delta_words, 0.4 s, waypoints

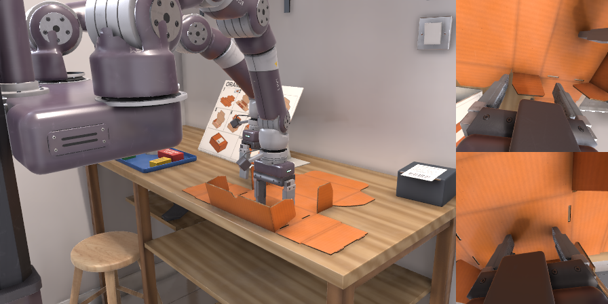R 103 413 967, 0 100 0, 65 0 -76, 82. L 73 376 1147, -9 99 -7, -75 -11 -66, 94. Base. Camera 428, -1 26 96, 100 3 0

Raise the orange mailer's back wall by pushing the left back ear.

R left 1 down 8 near 2 tipnear 1 open 1 L left 11 up 8 near 11 tipaway 0 open 1 B500500500
